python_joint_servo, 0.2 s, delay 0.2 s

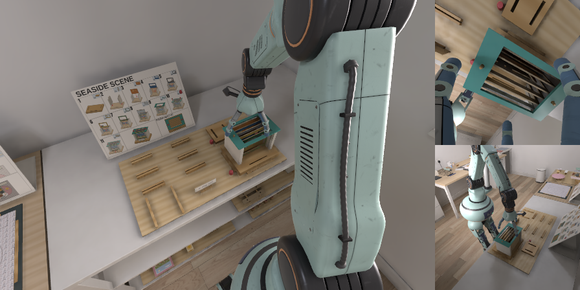R joints 22 25 106 3 44 66, 440 -183 193, 0 0 -100, 0 -100 0, 142, tips 0 -81 148, 70 40 147, -70 40 147. Torso joints 311. Base. Head -30 52. Camera 34 173 756, 53 -30 -79, -50 -87 0
arm.servo_j([0.392, 0.437, 1.852, 0.052, 0.768, 1.145])
arm.gripper.move(0.142)
arm.move_thumb(0.000, -0.081, 0.148)
arm.move_index(0.070, 0.040, 0.147)
arm.move_middle(-0.070, 0.040, 0.147)
torso.move(0.311)
base.move(0.000, 0.000, 0.000)
head.move(-0.519, 0.914)

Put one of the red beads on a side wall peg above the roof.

arm.servo_j([0.386, 0.434, 1.841, 0.050, 0.783, 1.154])
arm.gripper.move(0.135)
arm.move_thumb(0.000, -0.073, 0.147)
arm.move_index(0.063, 0.036, 0.147)
arm.move_middle(-0.062, 0.036, 0.146)
head.move(-0.518, 0.914)
